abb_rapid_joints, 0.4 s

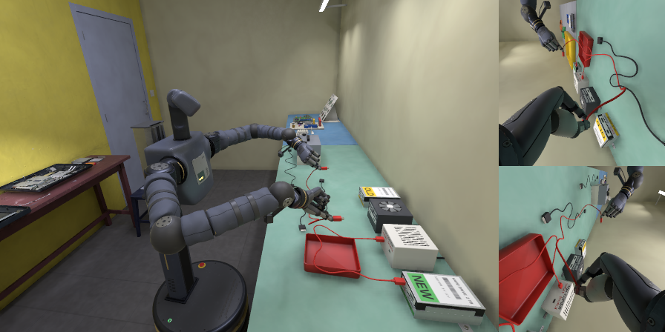R joints 83 57 -76 94 103 -40 -83, 660 -207 162, 78 6 -62, -8 100 0, 0, tips 15 38 126, 16 52 126, 6 44 67, -10 42 59, -21 41 54. L joints 88 62 -83 107 81 -35 -53, 627 208 162, 78 6 -62, -8 100 -1, 0, tips 15 -36 125, 17 -52 126, 6 -43 68, -10 -42 60, -21 -40 54. Torso joints 587. Base. Camera 614 -932 627, -26 89 -37, 96 25 -6
T_ROB_R: MoveAbsJ [82.9,56.7,-75.7,94.1,102.6,-39.6,-82.6], vmax, fine, tool0;
T_ROB_R: g_MoveTo 0.0;
T_ROB_R: Set_thumb [14.9,37.6,125.6];
T_ROB_R: Set_index [16.4,52.4,125.9];
T_ROB_R: Set_middle [6.5,44.0,66.9];
T_ROB_R: Set_ring [-9.6,41.9,59.5];
T_ROB_R: Set_little [-21.2,40.6,53.9];
T_ROB_L: MoveAbsJ [87.8,61.8,-82.7,107.1,81.2,-35.0,-53.4], vmax, fine, tool0;
T_ROB_L: g_MoveTo 0.0;
T_ROB_L: Set_thumb [15.1,-36.2,125.2];
T_ROB_L: Set_index [16.5,-51.8,125.6];
T_ROB_L: Set_middle [6.2,-43.5,67.5];
T_ROB_L: Set_ring [-9.9,-41.7,59.6];
T_ROB_L: Set_little [-21.2,-39.9,54.2];
Set_torso [587.0];
Set_base [0.0,0.0,0.0];

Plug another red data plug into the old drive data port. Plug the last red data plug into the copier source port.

T_ROB_R: MoveAbsJ [82.6,55.8,-75.6,92.5,103.2,-39.8,-83.7], vmax, fine, tool0;
T_ROB_R: g_MoveTo 0.4;
T_ROB_R: Set_thumb [15.8,47.1,122.9];
T_ROB_R: Set_index [17.6,44.6,123.5];
T_ROB_R: Set_middle [6.5,43.9,67.0];
T_ROB_R: Set_ring [-9.7,41.9,59.4];
T_ROB_R: Set_little [-20.9,40.6,54.0];
T_ROB_L: MoveAbsJ [87.5,61.0,-82.9,105.7,81.9,-34.9,-54.4], vmax, fine, tool0;
T_ROB_L: Set_thumb [15.4,-45.2,122.6];
T_ROB_L: Set_index [17.3,-45.7,123.6];
T_ROB_L: Set_middle [6.2,-43.5,67.6];
T_ROB_L: Set_ring [-10.0,-42.1,58.8];
T_ROB_L: Set_little [-20.8,-39.9,54.3];
Set_base [17.4,0.0,0.0];
